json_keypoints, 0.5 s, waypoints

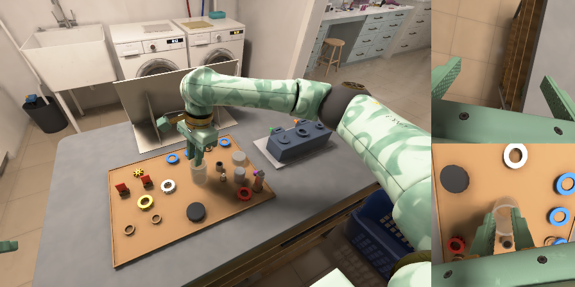R 513 -132 117, -4 16 -99, 96 28 1, 22. L 476 363 80, 42 0 -91, 0 -100 0, 110. Base. Head -25 44. Camera 162 -35 524, 65 -30 -70, -42 -91 0
{"right": {"points": [517.1, -152.2, 235.5, 492.4, -138.5, 117.0, 533.1, -126.4, 117.5]}, "left": {"points": [424.9, 362.7, 188.3, 475.7, 297.9, 79.5, 475.7, 427.9, 79.7]}, "base": [0.0, 0.0, 0.000], "head": [-0.437, 0.769]}

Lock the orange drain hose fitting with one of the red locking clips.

{"right": {"points": [562.1, 12.3, 209.1, 540.1, 13.1, 89.2, 582.5, 12.3, 88.9]}, "left": {"points": [424.6, 363.0, 188.4, 475.5, 298.0, 79.8, 475.6, 428.0, 79.8]}, "base": [0.0, 0.1, 0.000]}
